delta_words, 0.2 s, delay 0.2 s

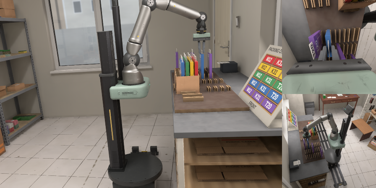R 408 185 1755, 0 100 0, -99 0 10, 16. Base. Camera 1251, -2 25 97, 100 7 0

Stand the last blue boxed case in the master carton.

R down 1 tipaway 0 close 16 B500500500
